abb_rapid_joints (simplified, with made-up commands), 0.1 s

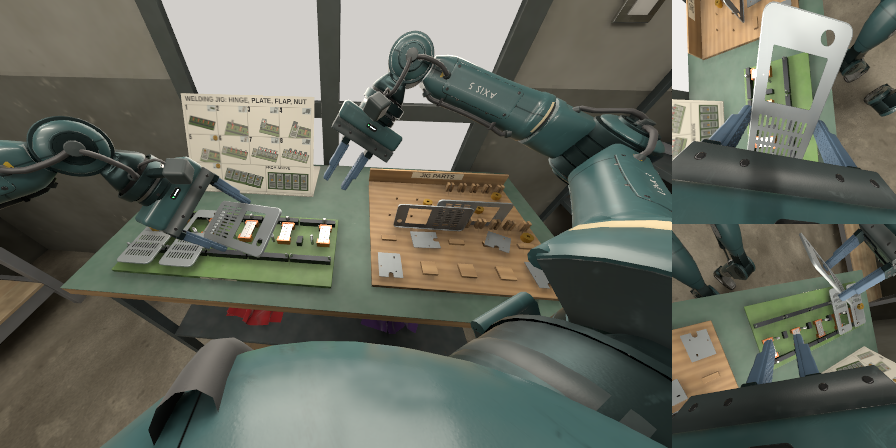R joints 86 63 -69 108 -63 81 -103, 426 -190 237, 1 56 -83, 51 71 49, 27. L joints 95 37 -91 103 -71 61 -81, 449 18 186, 0 -55 -83, -60 67 -44, 85. Torso joints 373. Base. Head -25 46. Camera 102 -34 482, 63 -30 -72, -43 -91 0
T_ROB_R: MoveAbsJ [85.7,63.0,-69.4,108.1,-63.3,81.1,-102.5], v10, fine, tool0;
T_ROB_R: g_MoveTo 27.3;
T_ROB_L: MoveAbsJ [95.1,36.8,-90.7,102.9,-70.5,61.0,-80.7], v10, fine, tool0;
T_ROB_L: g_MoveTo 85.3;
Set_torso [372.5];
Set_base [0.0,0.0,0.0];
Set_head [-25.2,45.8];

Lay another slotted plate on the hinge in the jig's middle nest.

T_ROB_R: MoveAbsJ [85.8,69.9,-70.5,108.2,-64.4,86.5,-95.4], v400, fine, tool0;
T_ROB_L: MoveAbsJ [97.6,32.4,-95.6,96.8,-71.5,64.0,-58.2], v300, fine, tool0;
T_ROB_L: g_MoveTo 74.3;
Set_base [-0.1,0.1,0.0];
